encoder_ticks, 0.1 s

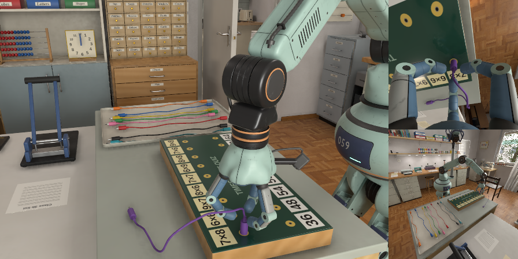R joints -27 52 70 -4 53 -16, 551 288 71, 1 0 -100, 71 71 0, 28, tips 0 -22 132, 19 11 133, -18 11 133. Torso joints 302. Base. Camera 766 736 436, -25 -90 -37, -96 26 0
1739,2640,2841,2004,2648,1868,28,0,-22,132,19,11,133,-18,11,133,302,0,0,2048

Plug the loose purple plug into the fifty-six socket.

1738,2612,2840,2005,2677,1867,28,0,-22,132,18,11,133,-19,11,132,302,0,0,2048
